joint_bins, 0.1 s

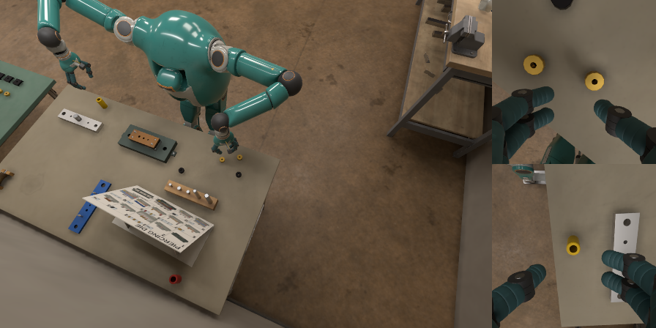R joints 69 116 -43 131 116 -87 39, 294 -372 1068, 1 0 -100, 100 0 1, 53, tips 0 -36 145, 12 34 146, -12 34 146. L joints 54 99 -47 130 -86 77 0, 330 351 932, 0 -1 -100, 68 -74 1, 38, tips 0 28 145, 12 -27 146, -12 -27 147. Torso joints 470. Base. Camera 778 660 1983, -36 -17 -92, -37 93 -2

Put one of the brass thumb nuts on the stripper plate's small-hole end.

128 128 128 128 128 128 128 108 128 128 128 128 128 128 128 128 128 121 138 125 126 130 118 123 78 128 128 128 128 128 128 128 128 128 128 128 128 128
